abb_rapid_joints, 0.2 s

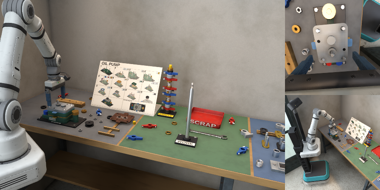R joints -45 26 113 0 41 -75, 401 337 917, 0 0 -100, -87 -50 0, 110. Torso joints 483. Base. Camera -112 -967 1459, 62 70 -35, 76 -65 3
MoveAbsJ [-44.6,26.0,113.4,0.2,40.5,-75.3], vmax, fine, tool0;
g_MoveTo 109.9;
Set_torso [483.2];
Set_base [0.0,0.0,0.0];

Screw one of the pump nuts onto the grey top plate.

MoveAbsJ [-44.6,24.0,112.8,0.2,43.2,-75.2], vmax, fine, tool0;
